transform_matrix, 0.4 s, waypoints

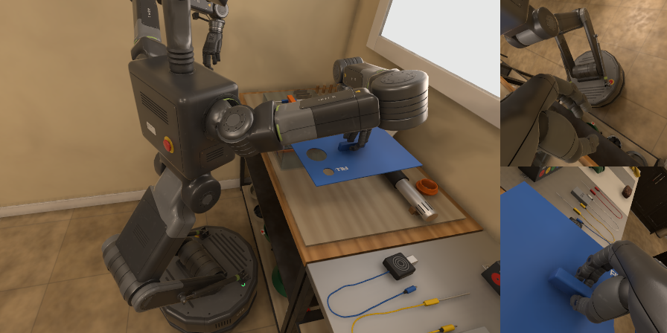R 381 -342 225, 0 1 -100, -43 -90 -1, 11, tips 15 32 124, 24 58 125, 6 58 125, -10 42 57, -22 41 51. L 381 398 250, 19 10 -98, 85 49 21, 32, tips 14 -24 124, 23 -70 125, 6 -70 125, -10 -40 66, -22 -39 59. Base. Camera -330 -619 719, 52 54 -66, 74 -67 4
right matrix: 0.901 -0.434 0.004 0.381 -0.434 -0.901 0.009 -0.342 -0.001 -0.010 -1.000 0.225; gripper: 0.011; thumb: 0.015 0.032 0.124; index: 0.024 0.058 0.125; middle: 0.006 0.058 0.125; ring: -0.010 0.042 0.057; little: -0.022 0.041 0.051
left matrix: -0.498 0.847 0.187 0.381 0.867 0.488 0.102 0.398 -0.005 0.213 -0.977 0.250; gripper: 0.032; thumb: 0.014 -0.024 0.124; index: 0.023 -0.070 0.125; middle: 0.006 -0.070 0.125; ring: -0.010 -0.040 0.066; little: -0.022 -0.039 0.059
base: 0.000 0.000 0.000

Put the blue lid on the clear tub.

right matrix: 0.990 -0.142 -0.004 0.406 -0.142 -0.990 0.004 -0.277 -0.004 -0.004 -1.000 0.260; gripper: 0.000; thumb: 0.017 0.052 0.117; index: 0.022 0.048 0.122; middle: 0.005 0.049 0.121; ring: -0.010 0.043 0.056; little: -0.022 0.042 0.051
left matrix: -0.498 0.847 0.187 0.381 0.867 0.488 0.100 0.399 -0.006 0.212 -0.977 0.249; ring: -0.010 -0.040 0.065; little: -0.021 -0.040 0.059
